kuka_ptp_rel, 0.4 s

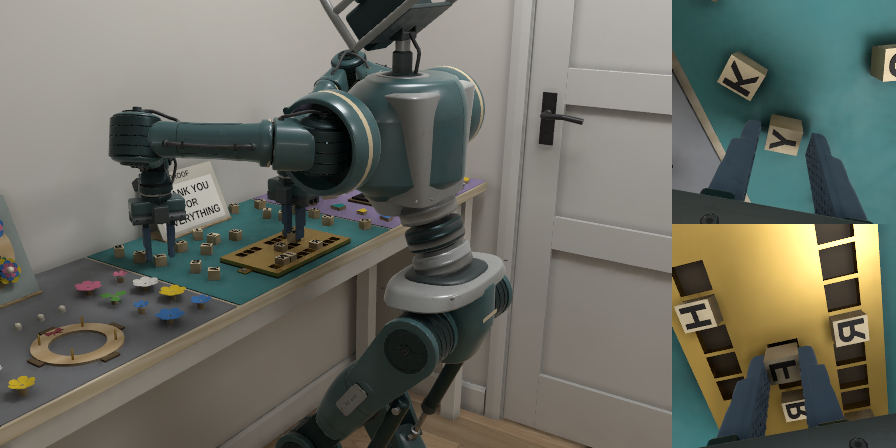R joints 101 17 -115 120 -91 66 10, 316 -30 42, -1 0 -100, -100 0 1, 23. L joints 95 42 -113 94 -87 71 20, 487 215 30, 0 1 -100, -52 -85 0, 36. Torso joints 349. Base. Camera -713 1284 609, 54 -78 -31, -82 -57 0

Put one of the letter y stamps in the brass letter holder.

R: PTP_REL {A1 -1.29, A2 -0.44, A3 -0.95, A4 -0.63, A5 -1.56, A6 -0.68, A7 0.33}
R: GRIP(13.2)
L: PTP_REL {A1 -0.70, A2 -0.19, A3 -0.16, A4 -0.48, A5 -0.34, A6 -0.57, A7 -0.12}
L: GRIP(17.0)
